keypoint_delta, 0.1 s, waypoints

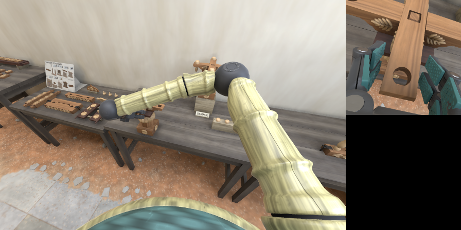R -213 511 571, 21 69 69, 95 1 -30, 66. Base. Head 9 43. Camera 736, 0 68 74, 100 0 0

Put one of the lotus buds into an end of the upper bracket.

R500496497500499501500500502 B500500500 E499500
